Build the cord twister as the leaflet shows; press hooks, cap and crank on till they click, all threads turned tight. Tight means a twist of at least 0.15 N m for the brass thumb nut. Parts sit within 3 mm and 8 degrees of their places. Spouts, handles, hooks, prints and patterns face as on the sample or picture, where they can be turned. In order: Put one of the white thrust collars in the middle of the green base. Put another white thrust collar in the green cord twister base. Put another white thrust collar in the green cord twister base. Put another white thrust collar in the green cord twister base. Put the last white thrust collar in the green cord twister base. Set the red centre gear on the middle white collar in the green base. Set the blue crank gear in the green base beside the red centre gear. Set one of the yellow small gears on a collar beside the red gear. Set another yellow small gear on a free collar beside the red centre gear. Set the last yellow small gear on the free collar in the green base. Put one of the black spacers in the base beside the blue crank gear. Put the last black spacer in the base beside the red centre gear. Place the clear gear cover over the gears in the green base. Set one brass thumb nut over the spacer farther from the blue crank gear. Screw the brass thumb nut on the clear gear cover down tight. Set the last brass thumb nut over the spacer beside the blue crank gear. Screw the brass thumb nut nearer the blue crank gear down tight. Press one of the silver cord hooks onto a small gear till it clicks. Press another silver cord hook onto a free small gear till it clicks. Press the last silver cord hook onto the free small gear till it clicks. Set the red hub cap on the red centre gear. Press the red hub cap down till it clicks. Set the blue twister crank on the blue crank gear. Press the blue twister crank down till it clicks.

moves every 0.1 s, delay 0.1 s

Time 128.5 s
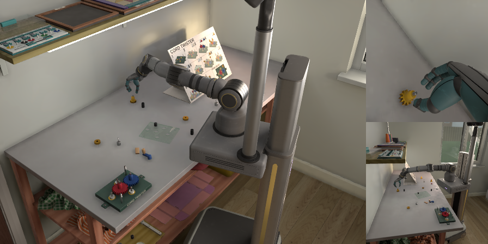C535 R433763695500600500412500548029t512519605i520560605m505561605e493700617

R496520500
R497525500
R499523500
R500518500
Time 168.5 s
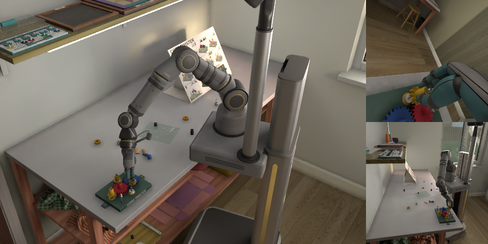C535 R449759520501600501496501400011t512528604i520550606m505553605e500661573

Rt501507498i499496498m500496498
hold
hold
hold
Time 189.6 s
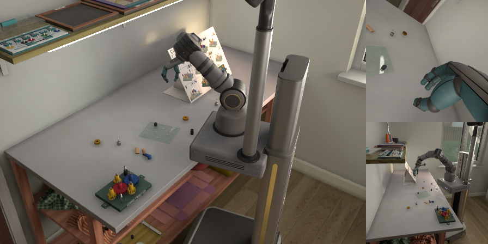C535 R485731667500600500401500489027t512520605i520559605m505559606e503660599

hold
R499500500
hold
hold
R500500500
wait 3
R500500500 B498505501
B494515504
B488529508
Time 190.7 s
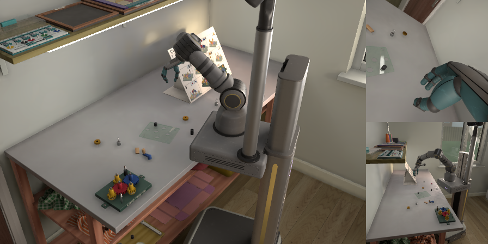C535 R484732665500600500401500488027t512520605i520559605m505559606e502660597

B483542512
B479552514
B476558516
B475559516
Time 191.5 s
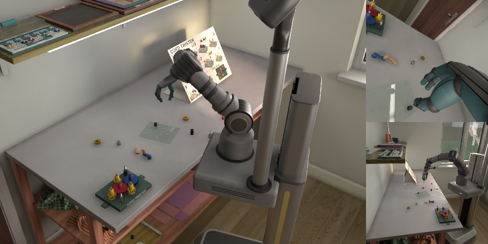C535 R479731616500600500402500481027t512520605i520559605m505559606e502660549

B495513503
hold
hold
hold
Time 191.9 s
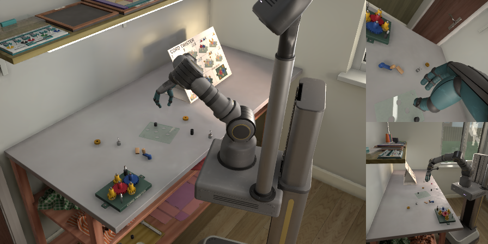C535 R478731611500600500402500480027t512520605i520559605m505559606e502660545

hold
hold
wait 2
R500503500e500504500
R500510500e500510500
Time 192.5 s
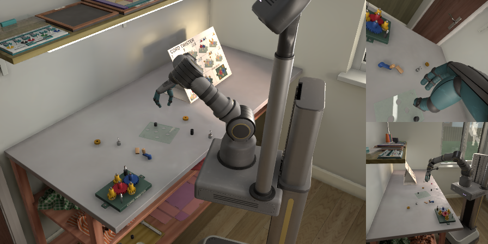C535 R478731611500600500402500480027t512520605i520559605m505559606e502660545

R500519500e500519500
R500527500e500525501
R500532501e499529501
R500532501e499529501
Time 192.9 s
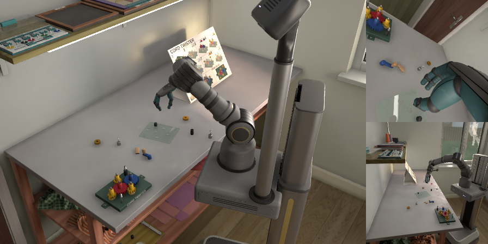C535 R478740610500600500402500480027t512520605i520559605m505559606e502667545

R500529501e499528501
R500526500e500526500
R500525500e500526500
R500525500e500526500
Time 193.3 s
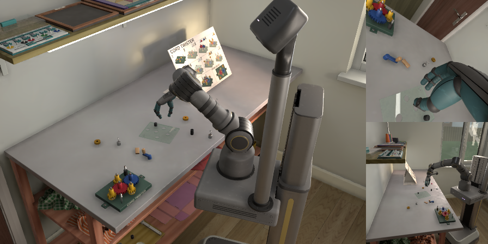C535 R478748610500600500402500480027t512520605i520559605m505559606e502676545

R499526500e500526500
R499525500e501525500
R500520500e502524499
R500512501e502517498
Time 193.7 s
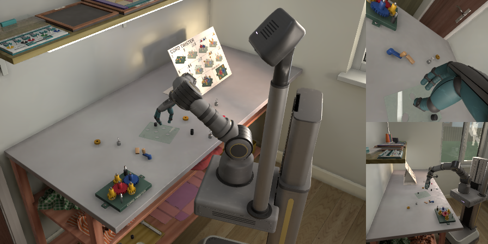C535 R478758610500600500402500480027t512520605i520559605m505559606e502685545

hold
hold
R500501500
hold
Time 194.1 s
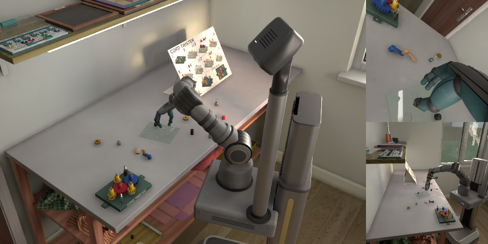C535 R478759611500600500402500480027t512520605i520559605m505559606e502687545

hold
hold
R510501503
R522503507
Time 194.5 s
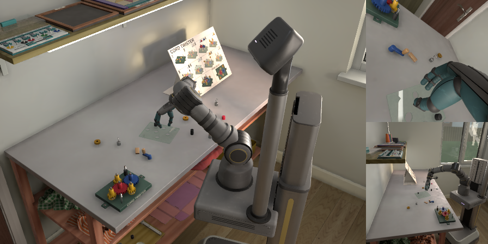C535 R479759611500600500402500480027t512520605i520559605m505559606e502687545

R540505513
R554507517e506502525
R563509520e508505531
R564510520e509508534
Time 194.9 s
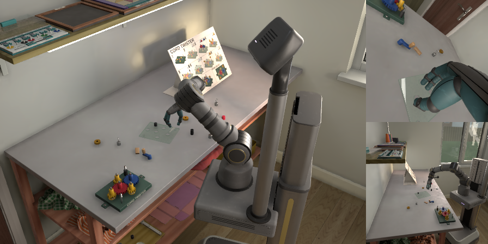C535 R494761616500600500402500480027t512520605i520559605m505559606e504687552

R553512517
R538511512
R521509507
hold
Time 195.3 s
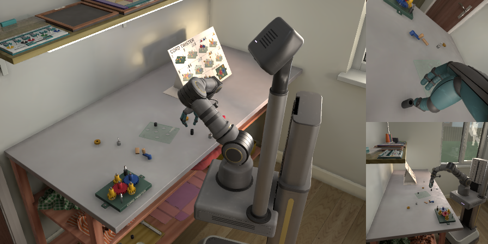C535 R510765621500600500402500480027t512520605i520559605m505559606e507690562

hold
R500500500
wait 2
R500506501
R499513502
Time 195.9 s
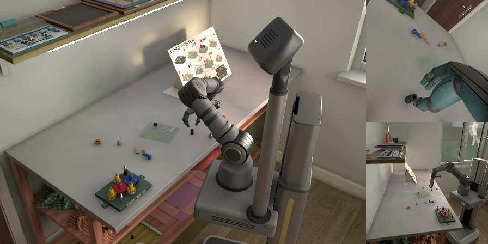C535 R510765621500600500402500480027t512520605i520559605m505559606e507690562

R499522502
R499526502
R500523501
R500518501e495510506
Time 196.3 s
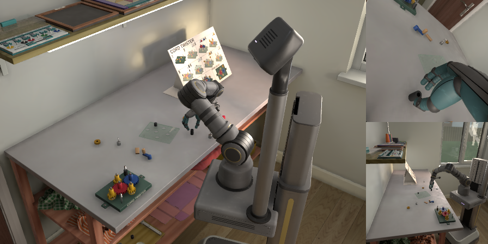C535 R510772621500600500402500480027t512520605i520559605m505559606e507693565

R500510500
hold
hold
hold
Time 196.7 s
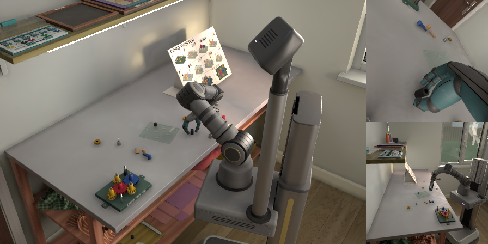C535 R510776622500600500402500480027t512520605i520559605m505559606e506695566

Rt500504500i500497500m500496500
Rt500506500i500495500m500494500
Rt500506500
Rt500506500i499495500m500494500
Rt500506500i499495500m500494500
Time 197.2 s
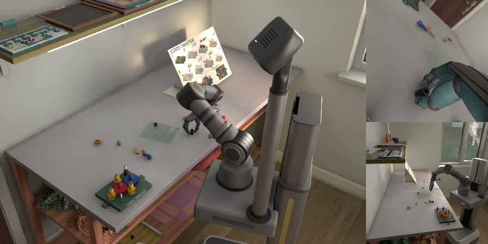C535 R510776622500600500402500480015t513526605i520554605m505553606e506695566

Rt500505500i500495500m500494500
Rt500501499i500495500m500499499
Rt500500499i500495500
Ri500495500
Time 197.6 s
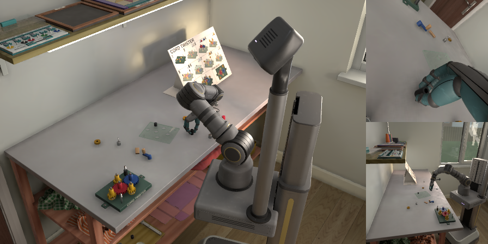C535 R510776622500600500402500480011t513527605i520550606m506551606e506695566

Rt500506499i500499499m500496499
Rt501508498
hold
R500498500t501506499
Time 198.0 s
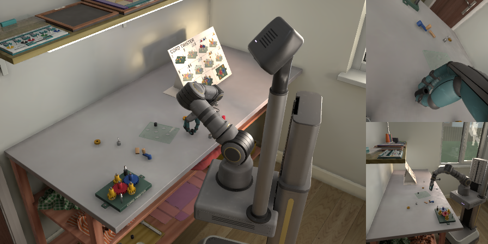C535 R510776622500600500402500480009t513528604i521549605m506550606e506695566

R500492500i499498499
R498485498i499497499m500496498
R492476489
R485471476500499499500
